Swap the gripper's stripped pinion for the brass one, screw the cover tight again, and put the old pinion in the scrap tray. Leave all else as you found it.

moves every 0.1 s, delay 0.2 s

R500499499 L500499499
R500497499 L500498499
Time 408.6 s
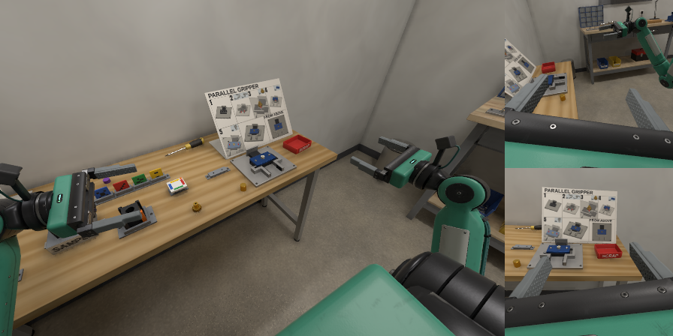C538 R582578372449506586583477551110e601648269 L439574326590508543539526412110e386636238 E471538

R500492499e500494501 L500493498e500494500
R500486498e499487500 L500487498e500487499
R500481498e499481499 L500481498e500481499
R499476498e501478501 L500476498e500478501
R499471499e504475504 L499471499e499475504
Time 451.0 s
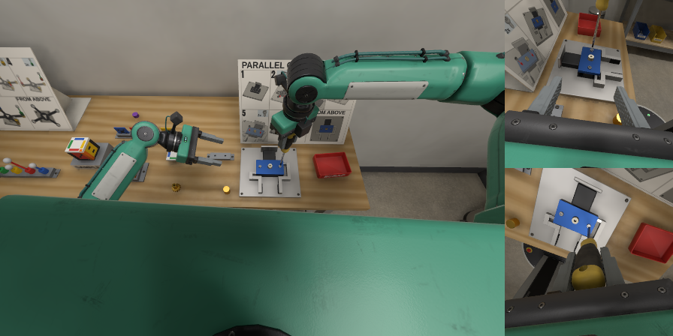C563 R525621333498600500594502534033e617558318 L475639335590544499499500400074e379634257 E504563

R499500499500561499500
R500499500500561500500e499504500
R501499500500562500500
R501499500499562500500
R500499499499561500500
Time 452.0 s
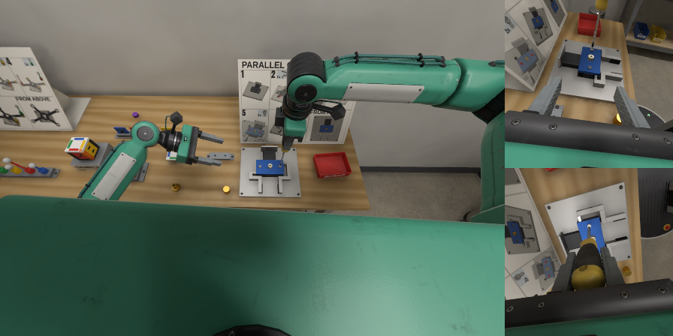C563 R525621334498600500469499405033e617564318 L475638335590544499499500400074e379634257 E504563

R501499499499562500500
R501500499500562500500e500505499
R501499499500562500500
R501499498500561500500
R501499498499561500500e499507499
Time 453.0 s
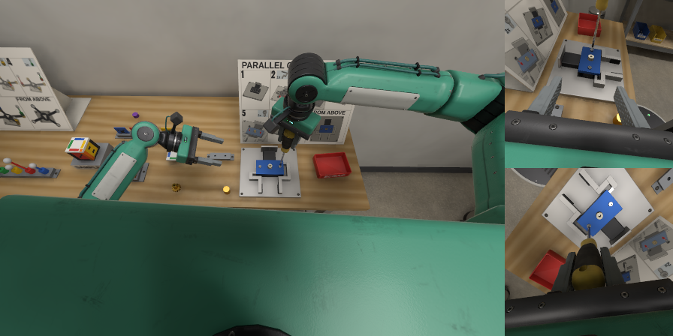C563 R525622334498600500420499560033e617570317 L475639335590544499499500400074e379634257 E504563

hold
R501503499
R501506499500496500500
R501505499500476500500
R500501499501453500500e501494501
R500499499501441500500
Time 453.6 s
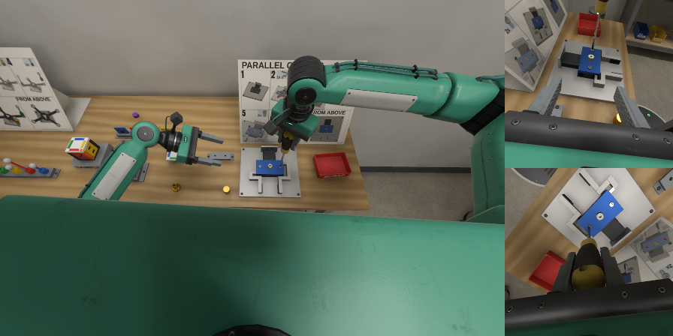C563 R525624334498600500412499548033e617571317 L475639335590544499499500400074e379634257 E504563

R500499499500439500500
R500499499500439500500
R500499499500439500500e500492502
R500499499500438500500
R500499499500438500500
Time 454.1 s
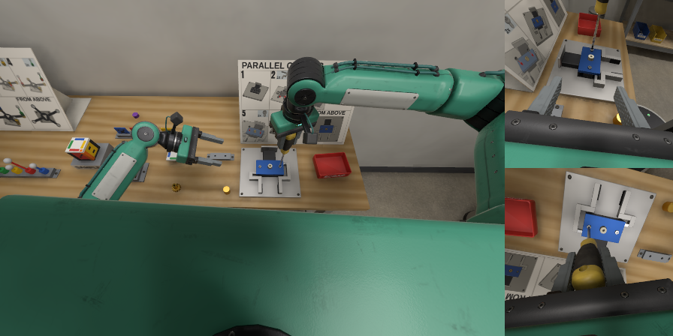C563 R525624334498600500417498444033e617567317 L475639335590544499499500400074e379634257 E504563

R500499498501439500500e498492502
R500499498501439500500
R500499498500438500500
R500499498500438500500
R501499498500438500500e500494501
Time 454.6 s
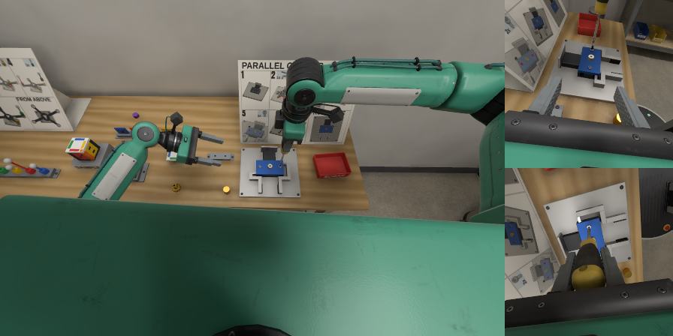C563 R524624334498600500514500401033e617563318 L475639335590544499499500400074e379634257 E504563

R501499498500438500500
R501499498500438500500
R501499498501439500500e500493501
R501499498501439500500
R501499498500438500500
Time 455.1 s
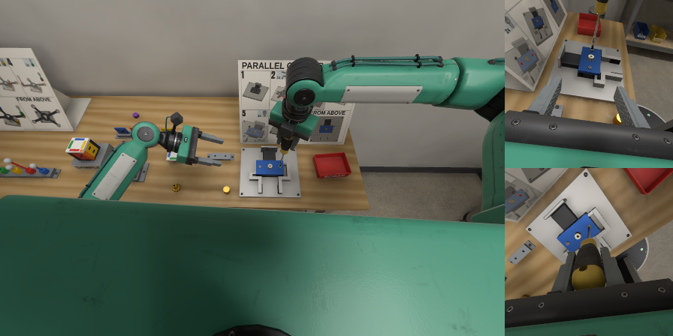C563 R524624334498600500595501470033e617560318 L475639335590544499499500400074e379634257 E504563

R501499498500438500500
R501499499500438500500e499494501
R501499499500439500500
R501498499500443500500
R501495498500463500500
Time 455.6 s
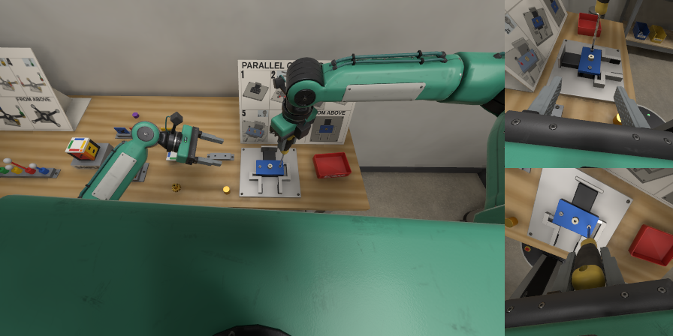C563 R524624333499600500568501573033e616558319 L475639335590544499499500400074e379634257 E504563

R501491499500490500500
R501493499500522500500e500496500
R500497499500547500500
R500499499500559500500
R500499499500561500500e499505500
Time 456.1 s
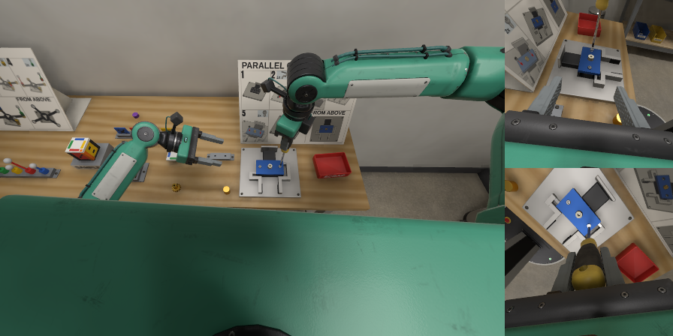C563 R525621333499600500569501572033e617556319 L475639335590544499499500400074e379634257 E504563

R500499499500561500500
R500499499499562500500e499504500
R500499499499562499500
R500499499499561499500
R500499499500561500500e499503500
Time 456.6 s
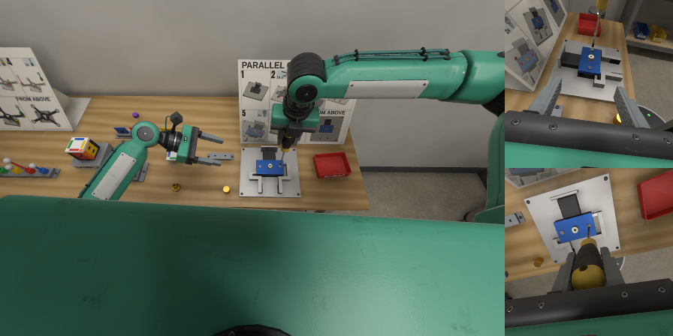C563 R524621334499600499595501469033e617559319 L475639335590544499499500400074e379634257 E504563

R500499500500562500500
R500499500500562500500
R501499499499562500500e501505499
R501499499499561499500
R501499500499561499500
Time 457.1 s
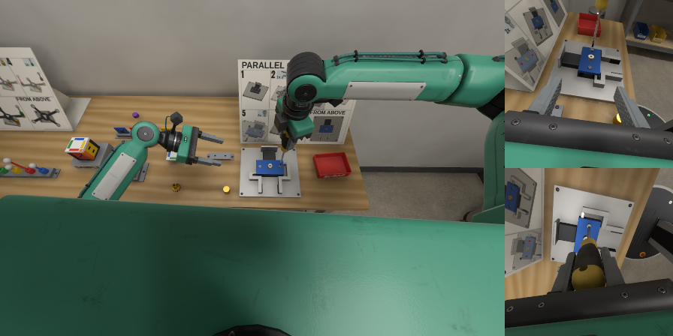C563 R524621334498600499513500401033e617561318 L475639335590544499499500400074e379634257 E504563

R500500500500562500500e501506499
R501499499500562500500
R501499498500562500500e501504499
R501499499499561500500
R501499499499561500500
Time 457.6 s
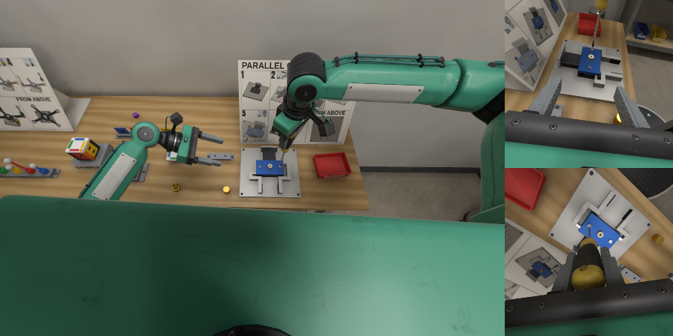C563 R525621334498600500416499445033e617564318 L475639335590544499499500400074e379634257 E504563

R501499499499562500500e500505499
R501499498500562500500
R501499498500558500500
R501499498500536500500
R500499499500514500500
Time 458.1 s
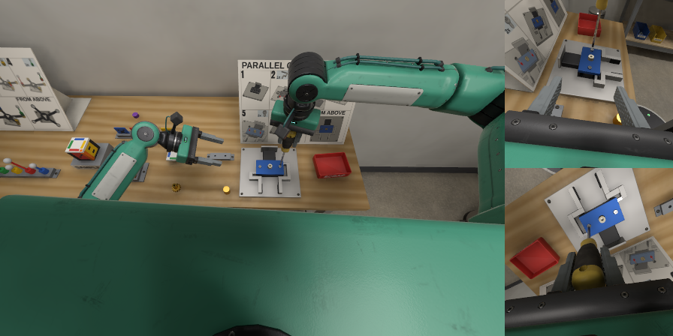C563 R525621334498600500413499550033e618567317 L475639335590544499499500400074e379634257 E504563

hold
hold
R500503499500500500500
R500507499500496500500
R500506499500477500500e499498501
